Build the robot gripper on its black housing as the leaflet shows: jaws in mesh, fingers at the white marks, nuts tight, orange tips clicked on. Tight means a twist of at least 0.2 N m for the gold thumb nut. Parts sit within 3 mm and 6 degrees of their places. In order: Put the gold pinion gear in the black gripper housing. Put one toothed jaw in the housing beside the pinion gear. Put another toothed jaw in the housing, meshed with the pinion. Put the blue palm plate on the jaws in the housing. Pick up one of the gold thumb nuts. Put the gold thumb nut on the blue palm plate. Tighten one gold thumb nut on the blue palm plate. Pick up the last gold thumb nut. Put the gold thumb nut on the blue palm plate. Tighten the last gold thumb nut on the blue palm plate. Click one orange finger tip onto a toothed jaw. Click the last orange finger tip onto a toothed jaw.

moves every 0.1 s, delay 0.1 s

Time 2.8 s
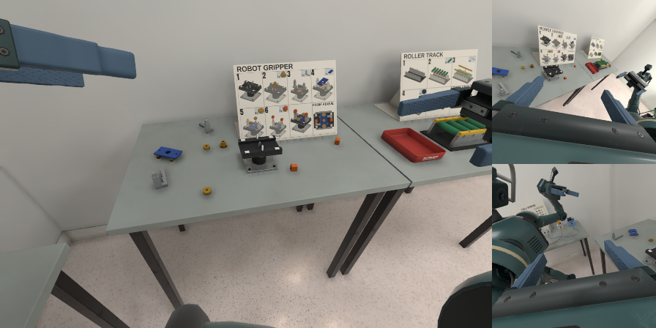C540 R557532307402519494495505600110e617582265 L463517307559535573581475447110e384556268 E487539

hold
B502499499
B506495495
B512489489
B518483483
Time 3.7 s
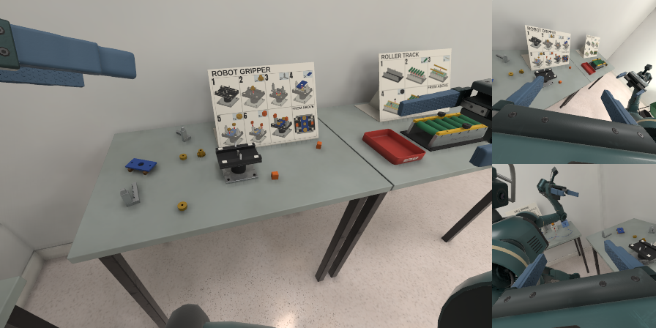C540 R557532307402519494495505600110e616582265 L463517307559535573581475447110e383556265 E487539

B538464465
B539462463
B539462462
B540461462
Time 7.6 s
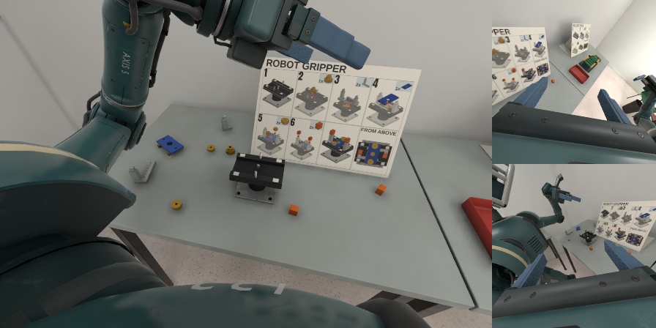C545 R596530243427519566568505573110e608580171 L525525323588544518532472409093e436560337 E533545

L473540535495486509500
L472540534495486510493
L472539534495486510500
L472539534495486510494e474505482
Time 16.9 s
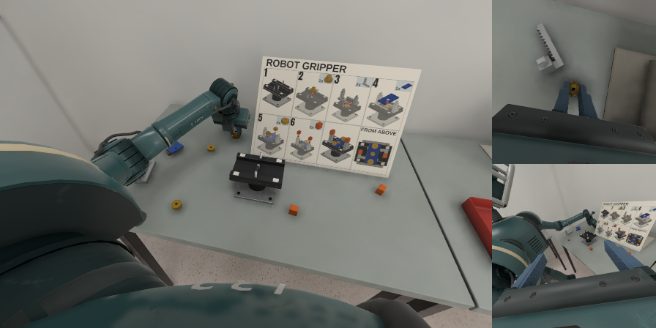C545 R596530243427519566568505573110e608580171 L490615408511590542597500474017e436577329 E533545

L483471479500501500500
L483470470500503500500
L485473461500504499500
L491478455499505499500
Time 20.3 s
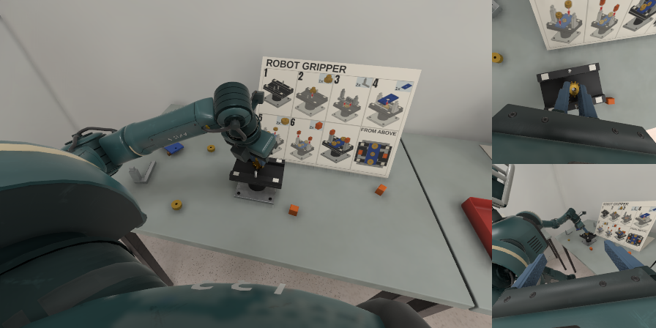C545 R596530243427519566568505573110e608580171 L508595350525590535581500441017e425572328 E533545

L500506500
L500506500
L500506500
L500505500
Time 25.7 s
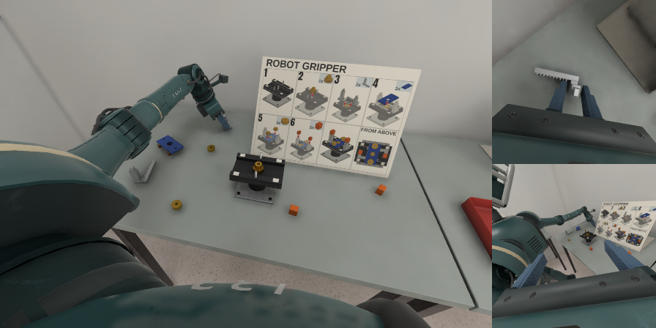C545 R596530243427519566568505573110e608580171 L481613419540590519542500409028e439565336 E533545

L500500500500500500479
hold
hold
hold
hold
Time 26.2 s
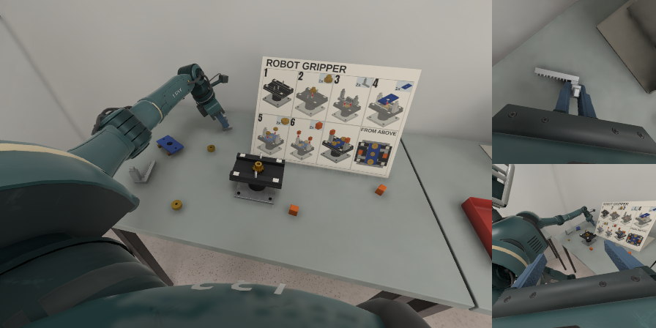C545 R596530243427519566568505573110e608580171 L481613419540590519542500409014e439565336 E533545

hold
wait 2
L497493490500499500500
L494485478500497500500
L490482467500495499500
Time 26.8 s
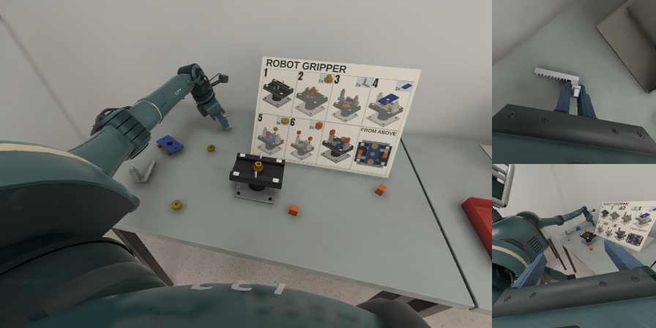C545 R596530243427519566568505573110e608580171 L481613419540590519542500409013e437565335 E533545

L489483459500493499500
L488484454500492499500
L490484451499490499500
L498483451499488499500
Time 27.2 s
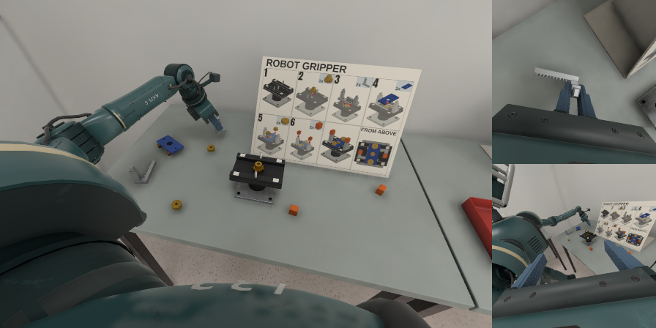C545 R596530243427519566568505573110e608580171 L476605401538589524551501414013e415565326 E533545

L508482453499487500500e473484483
L518481457499485500500e487490492
L525480460500484500500e499497500
L531479464500484500500
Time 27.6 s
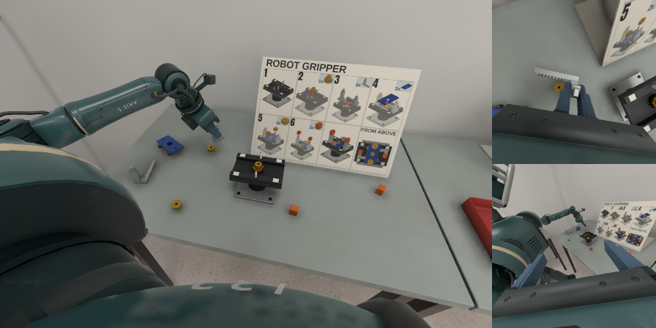C545 R596530243427519566568505573110e608580171 L479598381533590530567500425013e403558319 E533545

L535479467500484499500
L538479469500484499500
L539479471500485500500
L540480472499485500500
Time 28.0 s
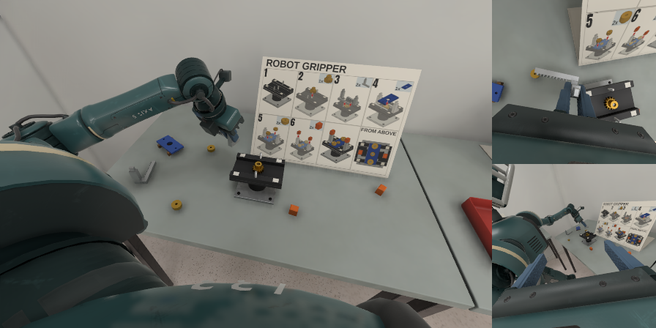C545 R596530243427519566568505573110e608580171 L492590367526589537582500443013e411564324 E533545

L540481472499484500500e554505525
L540485471500484500500e552491524
L539490471501485500500e549482522
L533502476500487500500e540484515
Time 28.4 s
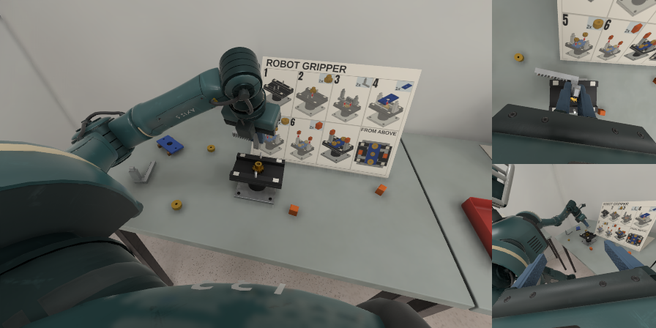C545 R596530243427519566568505573110e608580171 L509582355516590542593500463013e434566334 E533545

L524513482500490500500e527489509
L514517490e512494504
L506516496500498499500e502498501
L501509499e497498500
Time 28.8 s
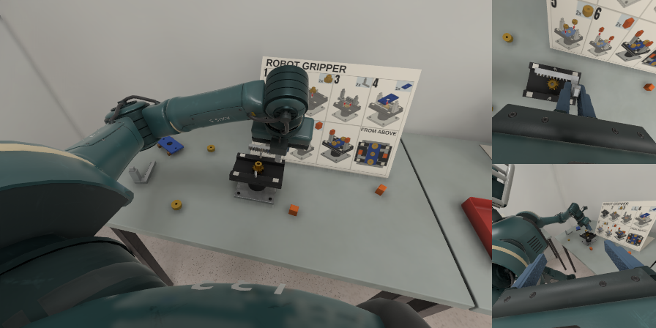C545 R596530243427519566568505573110e608580171 L519585347510589544597501477013e446561339 E533545

Le497499500
hold
L500500500
hold
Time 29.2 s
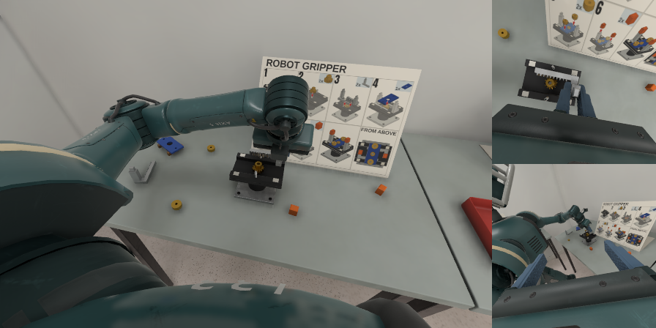C545 R596530243427519566568505573110e608580171 L520588347510589544598500478013e445561339 E533545

hold
L500501500
L500503501499500501500
L500504501e499496501
L500505501e497492502
L500505501499500500500e497494501
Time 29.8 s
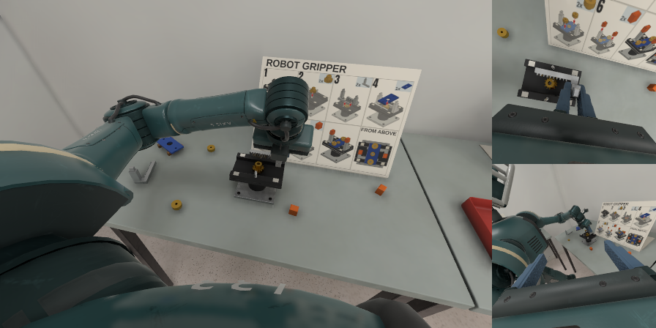C545 R596530243427519566568505573110e608580171 L520589347509590543598500478013e445560339 E533545

L500505501
L500505501
L500506500
L500505500
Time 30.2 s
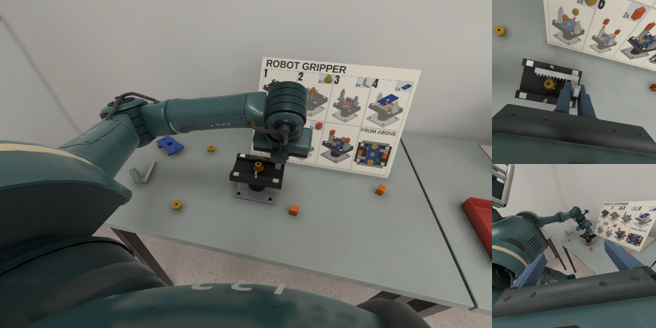C545 R596531243427519566568505573110e608581171 L520592348509590542598500478013e444560339 E533545

L500505500
L500505500
L500506500
L500505500
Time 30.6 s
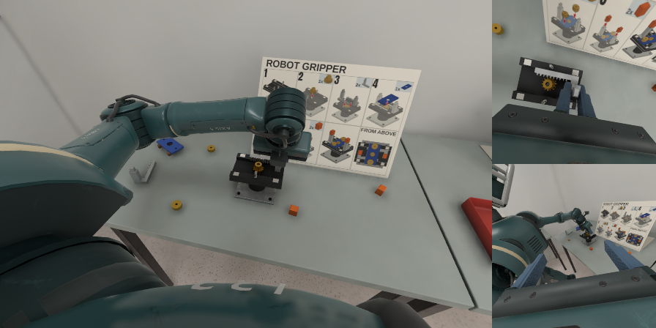C545 R596531243427519566568505573110e608581171 L520594348509590542598500478013e444561338 E533545

L500505500
L500505500
L500506500
L500505500
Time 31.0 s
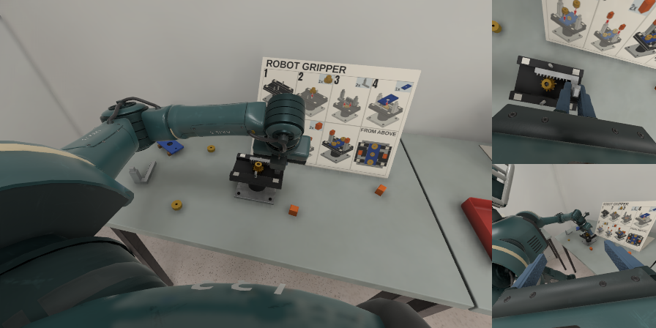C545 R596531243427519566568505573110e608581171 L520597348509590542598500478013e444562338 E533545

L500505500
L500504500
L500502500
hold
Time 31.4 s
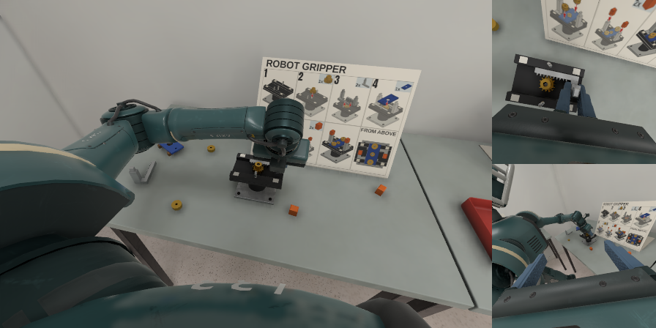C545 R596531243427519566568505573110e608580171 L520598348509590542598500478013e443562338 E533545

hold
L500500500
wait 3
L500500500500500500510
L500500500500500500508
hold
hold
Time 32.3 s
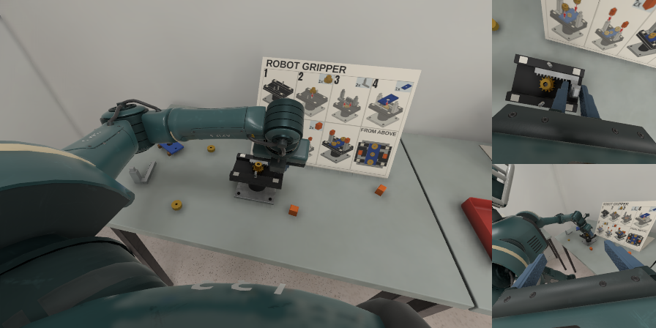C545 R596531243427519566568505573110e608581171 L520598348509590542598500478021e443562338 E533545

hold
hold
L500487500
L500471500
L501456501e505469509
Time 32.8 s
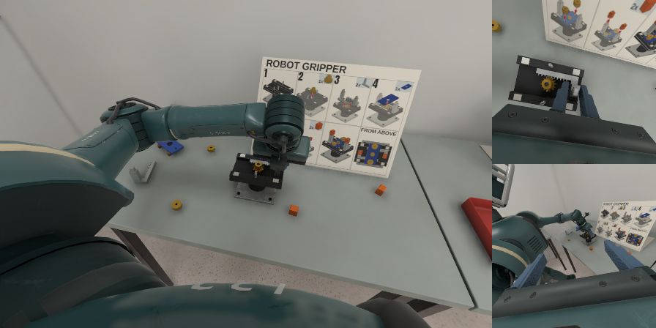C545 R596531243427519566568505573110e608581171 L520595348509590542598500478021e444562338 E533545

L498450502e501454510
L484455504499499501500e486454505
L469468504499498501504e471468498
L456488506499497500500
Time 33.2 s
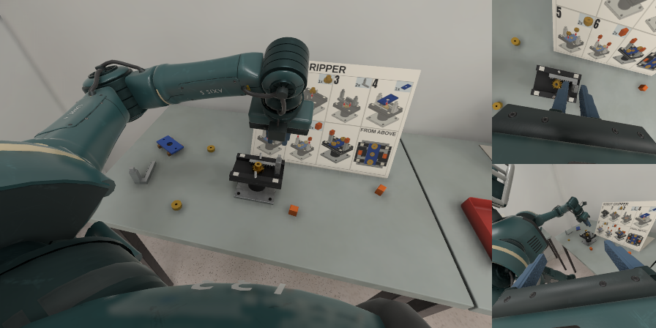C545 R596531243427519566568505573110e608581171 L518578348509590542598500478021e442546341 E533545

L449507506499497500504
L446516507499497500500
L445518507499496500500
L445517507499496500500
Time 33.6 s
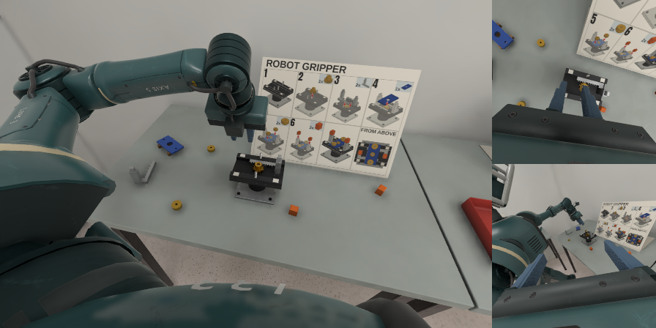C545 R596531243427519566568505573110e608581171 L495578351507591541599500483028e421543335 E533545

L446517507500497501504
L445516507500497501500
L445516506499497500500
L445516504499497500500
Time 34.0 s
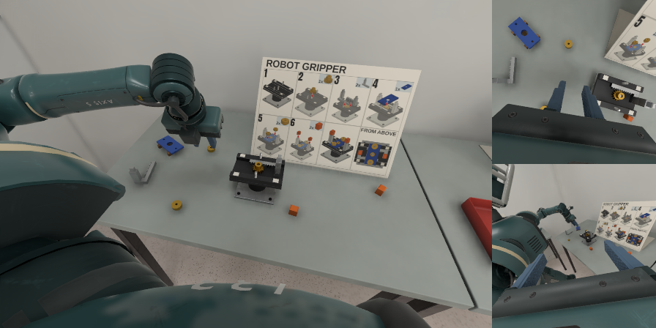C545 R596531243427519566568505573110e608581171 L471585354505591541599500488032e399541318 E533545

L445516502499497500504
L445516500499497501500e473483450
L445516498500497501500e480484451
L445516496500497500500e484484451
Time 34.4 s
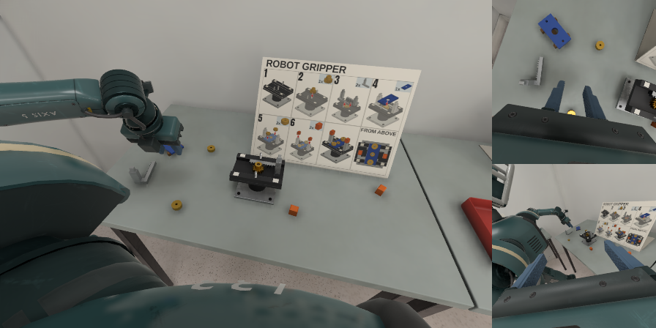C545 R596531243427519566568505573110e608580171 L448592354503592540600500493036e385533297 E533545

L446516493499497500503e489484455
L452515492499497500500e493487462
L460513493499497501500
L472510494
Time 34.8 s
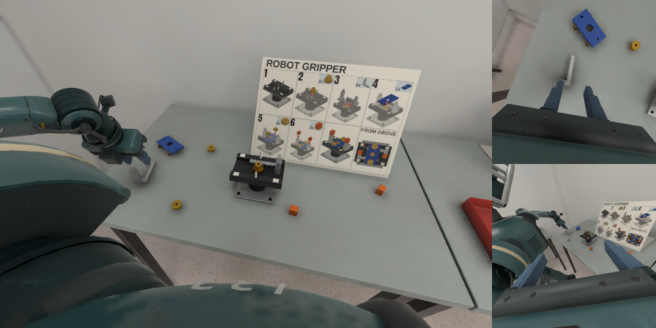C545 R596531243427519566568505573110e608580171 L427599351501592540600500497039e379526278 E533545

L481506496500499500500
L491503498500499500500
L497501499
hold
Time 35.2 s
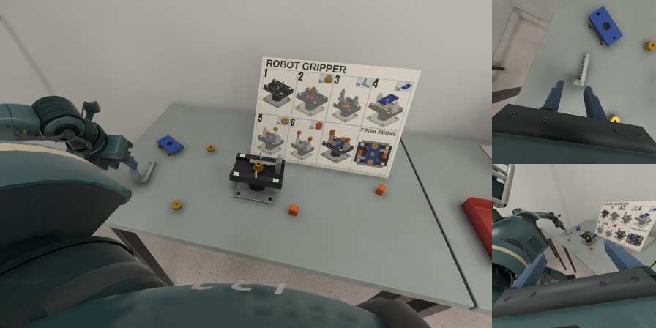C545 R596530243427519566568505573110e608580171 L420601350501592539600500499039e379524272 E533545

hold
hold
L503510502
L504521505500499500497
L503525506
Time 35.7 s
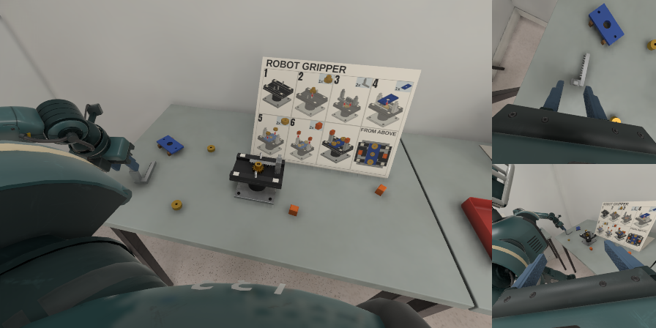C545 R596530243427519566568505573110e608580171 L421604351500592539600500499038e379524274 E533545

L501523505
L501520504501500500500
L500517503
L500510502
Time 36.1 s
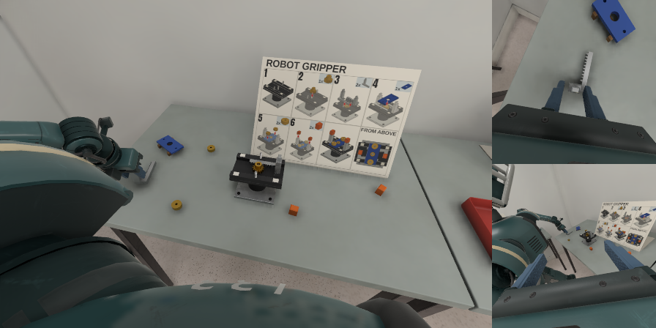C545 R596530243427519566568505573110e608580171 L422613353500592540600500500036e380527280 E533545

L499503501500500500497
L500500500500500500497
L501500500500500500477
hold
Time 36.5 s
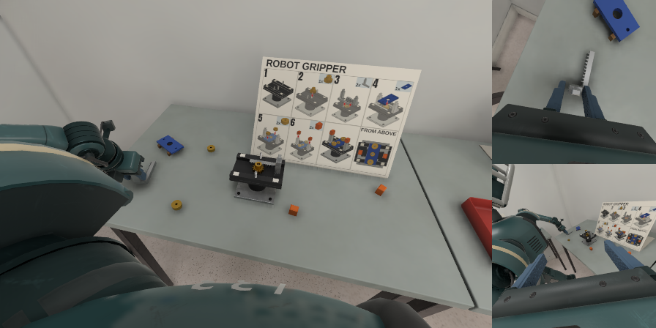C545 R596530243427519566568505573110e608580171 L421615353500592540600500500029e380528282 E533545

hold
hold
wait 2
L506490500500505500500
L513481501500509500500
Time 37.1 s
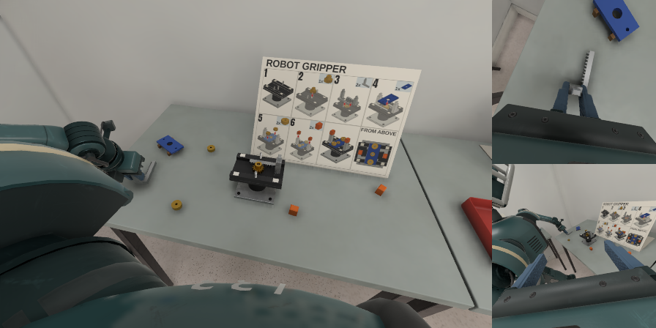C545 R596530243427519566568505573110e608580171 L422615353500592540600500500020e380528282 E533545

L521479501500514500500
L526483500500517500500e501502503
L529486501500519500500e500504505
L529488501500520499500
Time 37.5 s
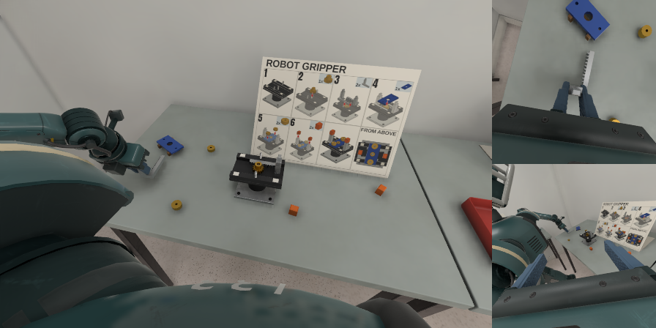C545 R596530243427519566568505573110e608580171 L428608353506592539599500484020e380527281 E533545

L529490500500520499500
L528490500500519500500
L529490500500519500500
L529490500500519500500
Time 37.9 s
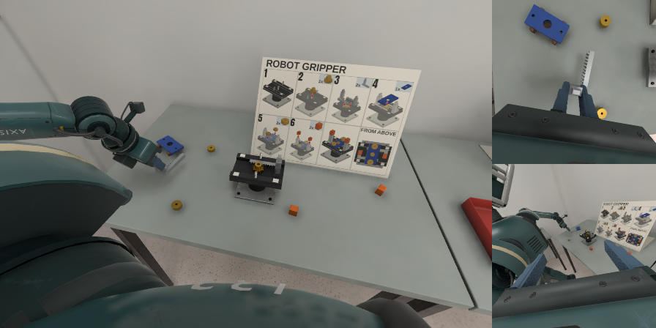C545 R596531243427519566568505573110e608581171 L442603353518592535589500454020e381528285 E533545

L529490500500519500500
L528490500500519500500
L528490500500520499500
L528490500500519499500
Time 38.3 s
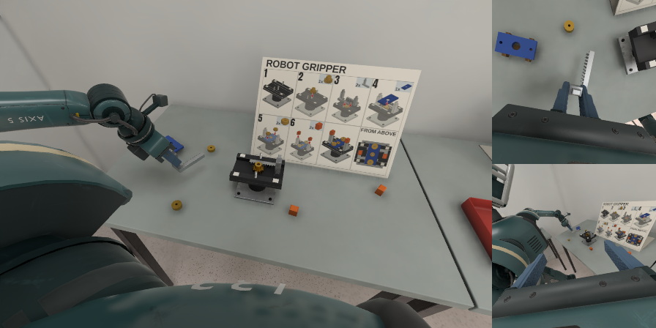C545 R596531243427519566568505573110e608581171 L454599353527592529572500431020e383531292 E533545

L529490500500519500500
L528490499500519500500
L528490499500520500500
L528490499500519500500
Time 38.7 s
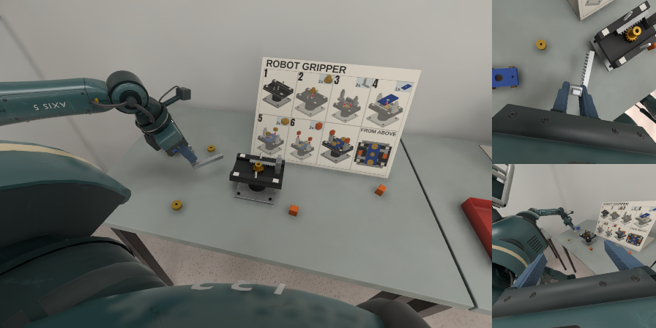C545 R596531243427519566568505573110e608581171 L464595353534592521552500415020e386534301 E533545

L528490499500519500500
L527490499500519499500
L528490499500520499500
L527490499500519500500
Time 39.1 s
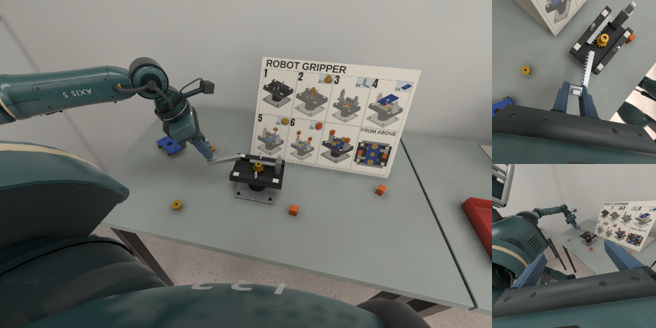C545 R596531243427519566568505573110e608581171 L477590353539592509522500403020e392538310 E533545

L527491499500519500500
L527492499500519500500
L524496499500517500500
L520500499500514500500e519502517
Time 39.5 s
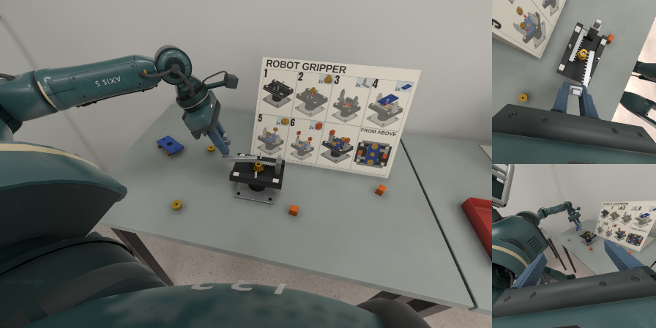C545 R596531243427519566568505573110e608581171 L489586352540592497494500400020e401542321 E533545

L513505499500510500500
L508508500500505500500
L503507499500502500500
hold
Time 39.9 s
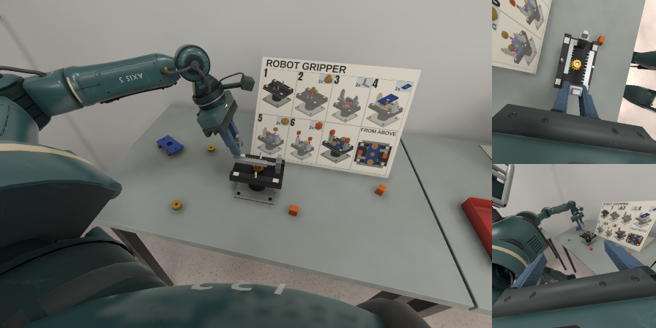C545 R596531243427519566568505573110e608580171 L495588352539592491479500402020e407543326 E533545

L500500500
hold
hold
L500501500
L500503500
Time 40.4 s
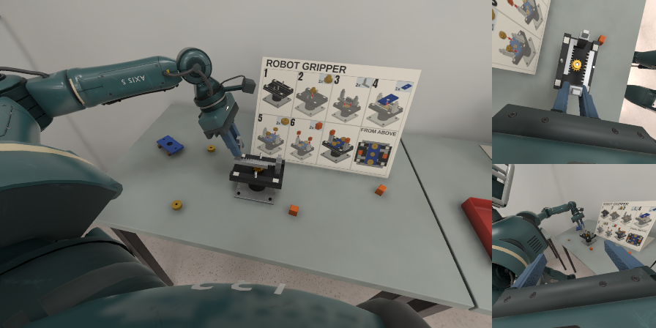C545 R596531243427519566568505573110e608580171 L495589352539592491478500402020e407543326 E533545

L500505500
L500505500500501499500
L501505499
L501505499
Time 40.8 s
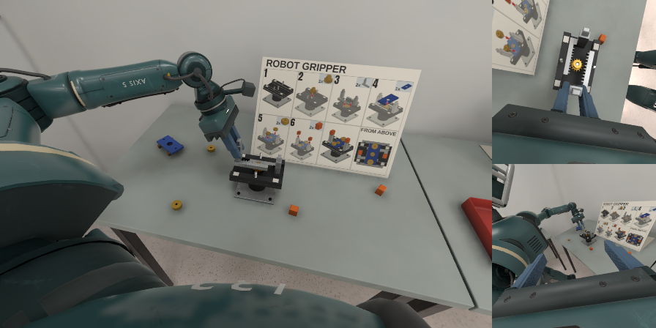C545 R596531243427519566568505573110e608580171 L496591352539591491477500403020e407544326 E533545

L501505500
L500505500
L500505500
L500505500
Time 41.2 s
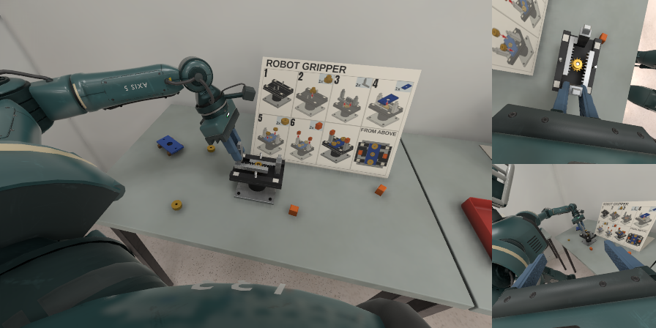C545 R596531243427519566568505573110e608580171 L496593352539591491477500403020e407544326 E533545

L500505500
L500505500
L500505500
L500505500
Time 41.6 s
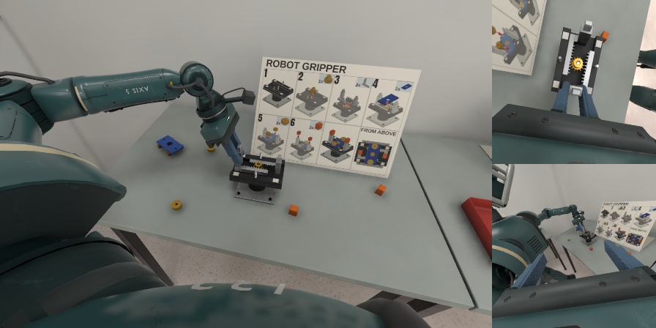C545 R596531243427519566568505573110e608580171 L496595352539591491477500403020e407545326 E533545

L500505500
L500505500
L500505499
L500505499
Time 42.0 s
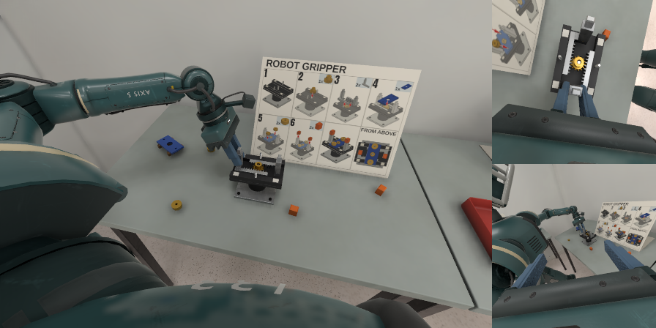C545 R596531243427519566568505573110e608580171 L496597352539591491477500403020e407545326 E533545

L500504500
hold
hold
hold
L500500500
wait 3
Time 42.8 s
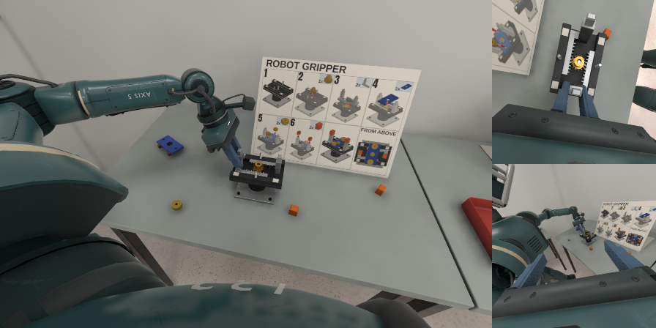C545 R596531243427519566568505573110e608581171 L496598352539591491477500403020e407546326 E533545

L500500500500500500510
L500500500500500500508
hold
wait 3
L499486500
